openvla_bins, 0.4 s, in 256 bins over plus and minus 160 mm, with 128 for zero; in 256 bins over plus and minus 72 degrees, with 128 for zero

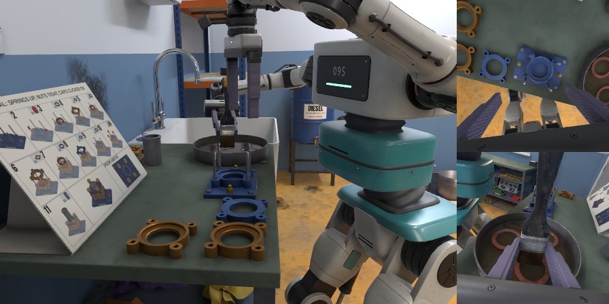R -6 -72 1211, 13 66 -74, -99 2 -16, 50. L 34 -104 838, 2 96 27, -30 -25 92, 128. Base. Camera 331, -2 -96 -27

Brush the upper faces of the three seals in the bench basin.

120 128 128 129 131 117 79 128 128 128 128 128 128 255 128 128 128
